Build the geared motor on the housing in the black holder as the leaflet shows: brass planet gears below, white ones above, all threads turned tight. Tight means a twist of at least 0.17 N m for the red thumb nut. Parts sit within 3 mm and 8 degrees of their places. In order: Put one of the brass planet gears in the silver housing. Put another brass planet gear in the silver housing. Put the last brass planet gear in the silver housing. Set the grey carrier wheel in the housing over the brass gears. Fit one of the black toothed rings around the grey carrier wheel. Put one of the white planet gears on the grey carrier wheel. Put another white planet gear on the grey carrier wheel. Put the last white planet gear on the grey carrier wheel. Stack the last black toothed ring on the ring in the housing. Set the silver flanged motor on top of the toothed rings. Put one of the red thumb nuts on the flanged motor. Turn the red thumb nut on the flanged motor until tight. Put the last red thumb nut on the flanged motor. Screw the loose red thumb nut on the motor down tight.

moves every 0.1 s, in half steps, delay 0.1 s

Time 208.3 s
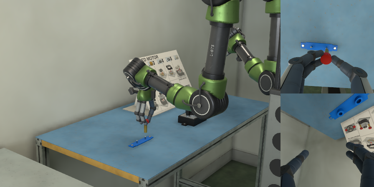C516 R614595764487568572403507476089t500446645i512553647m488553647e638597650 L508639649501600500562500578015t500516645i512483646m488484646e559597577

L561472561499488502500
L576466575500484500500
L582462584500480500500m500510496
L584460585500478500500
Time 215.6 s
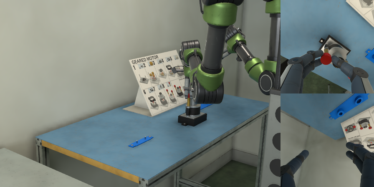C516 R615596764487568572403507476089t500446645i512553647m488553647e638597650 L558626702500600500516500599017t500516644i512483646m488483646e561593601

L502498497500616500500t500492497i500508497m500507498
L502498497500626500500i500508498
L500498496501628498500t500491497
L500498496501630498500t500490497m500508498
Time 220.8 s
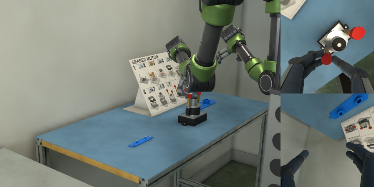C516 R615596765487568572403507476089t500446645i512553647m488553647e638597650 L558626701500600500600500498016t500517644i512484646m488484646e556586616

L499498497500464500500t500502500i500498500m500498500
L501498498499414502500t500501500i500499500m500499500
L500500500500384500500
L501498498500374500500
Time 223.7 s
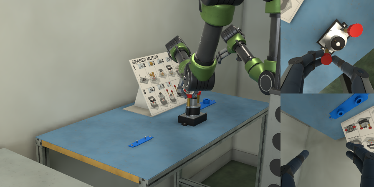C516 R615596764487568572403507476089t500446645i512553647m488553647e638597650 L558626701500600500600500504019t500519645i512484646m488482646e556586618

L499498497500374500500
L499498497500372500500
L500498500503372499500
L501498498503372499500
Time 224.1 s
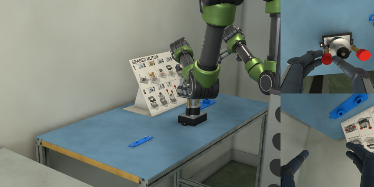C516 R615595764487568572403507476089t500446645i512553647m488553647e638597650 L558626701500600499570501571021t500520645i512482646m488482646e558591608

L500498500502380501500t500498501i500502501m500503501
L501498498502420501500t500497501
L501498498502470501500t500501500i500501500m500501500
L502498497502536501500t500493497i500506497m500507497
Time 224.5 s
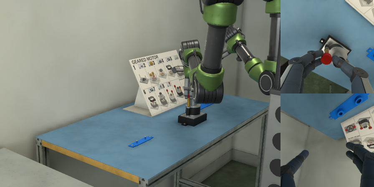C516 R615596764487568572403507476089t500446645i512553647m488553647e638597650 L558626702500600500515500599019t500519645i512483647m488482647e561593601

L502500497500586500500t500486494i500512495m500512495
L502498497500616500500t500485494m500512495
L502498497501626498500i500512496m500511496
L502498497501628498500
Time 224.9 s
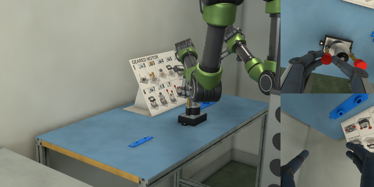C516 R614596765487568572403507476089t500446645i512553647m488553647e638597650 L558626701499600499560501580015t500517644i512485646m488485646e560592604

L502498497501630498500
L500496496501630498500
L500496496499622497500t500490496i500509497m500508497
L499496497499582497500t500496499i500503499m500503499
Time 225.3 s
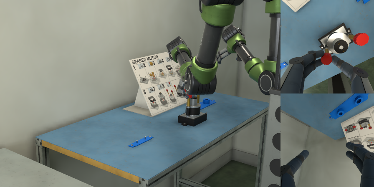C516 R615596765487568572403507476089t500446645i512553647m488553647e638597650 L558626701499600500599501515015t500517644i512485646m488485646e556588613

L501496498498530499500t500501500i500499500m500499500
L501498498500464500500t500502500i500498500m500498500
L501498498502414501500
L499498497500382500500
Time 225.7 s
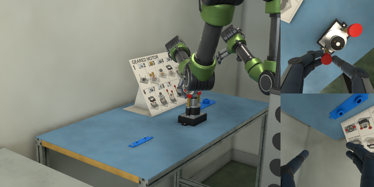C516 R615596765487568572403507476089t500446645i512553647m488553647e638597650 L558626701500600500600500503019t500519644i512483646m488482646e555586618

L499498497500372500500
L500498500500372500500
L500500500502372501500
L500500500502372501500
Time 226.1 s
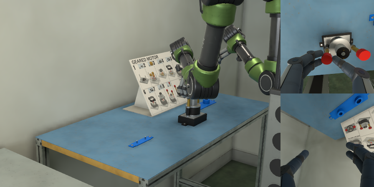C516 R615595764487568572403507476089t500446645i512553647m488553647e638597650 L558626701500600499570501571020t500520644i512482646m488482646e558591608

L501498498502380501500t500499501i500502500m500502500
L501496498503420499500t500503501i500499500m500499500
L501498498503470499500t500494498i500505498m500506498
L501498498502536501500t500485494i500512496m500512496
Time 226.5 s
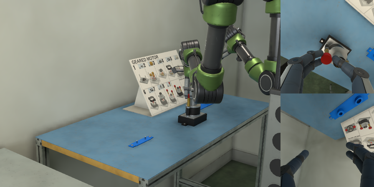C516 R615595764487568572403507476089t500446645i512553647m488553647e638597650 L558626702500600500515500599021t500520645i512482646m488482646e561593601

L502500497500586500500t500479491i500517494m500517494
L502498497500616500500t500482492i500516494
L502498497501626498500t500482492i500516494m500515494
L502498497501628498500
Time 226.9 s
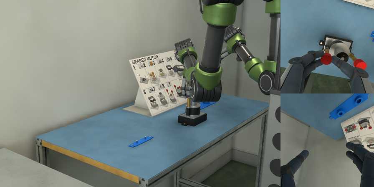C516 R614596765487568572403507476089t500446645i512553647m488553647e638597650 L558626701500600499560501580014t500516644i512485645m488485645e559592604

L500498496501628498500i500515494
L500498496501630498500t500483493m500514495
L500498496501622498500t500487495i500511496m500511496
L500498496501582498500t500496499i500504499m500504499
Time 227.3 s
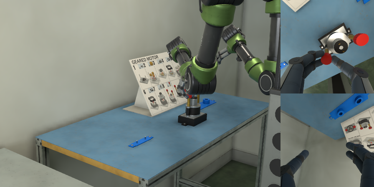C516 R615596765487568572403507476089t500446645i512553647m488553647e638597650 L558626701500600500599500515014t500516644i512485645m488485645e556588613

L502498497500530500500t500501500i500499500m500499500
L501498498500464500500t500501500i500499500m500498500
L501498498500414500500
L498498499500382500500
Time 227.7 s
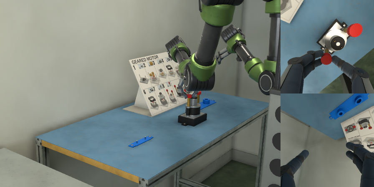C516 R614596765487568572403507476089t500446645i512553647m488553647e638597650 L558626701500600500600500503019t500518644i512483646m488482646e556586618

L499498497500372500500
L498498499500372500500
L501500498502372501500
L500500500502372501500t500499499m500501500
